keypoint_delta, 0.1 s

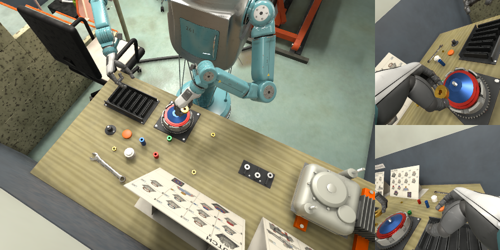R -279 801 622, 69 62 -37, -47 0 -88, 28, tips 15 17 124, 15 76 125, 6 43 74. L -22 840 490, 0 100 0, 79 0 62, 30, tips 15 -18 124, 23 -63 125, 6 -62 125. Base. Camera 977, -1 90 44, 100 1 0

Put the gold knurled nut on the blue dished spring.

R500500500500500500500500500t500500500i500499500m500500500 L475508511486499490509499509t501483497i499508498m500507497 B500500500
